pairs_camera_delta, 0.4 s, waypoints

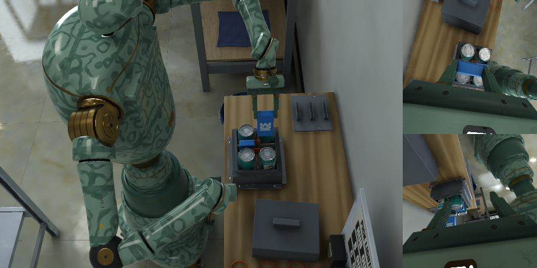R 49 166 1323, 9 6 99, -100 3 9, 84. L 202 -62 1410, 7 91 40, -100 4 9, 51. Base. Camera 1397, -10 -56 -82

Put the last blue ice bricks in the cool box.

R: position x=+0 y=+0 z=+0 rotation rx=+0.0 ry=+0.0 rz=+0.0 | L: position x=+0 y=+15 z=-8 rotation rx=-0.7 ry=-0.2 rz=-0.3 grip=-10 | base forward=+0 left=+0 turn_left=+0.0
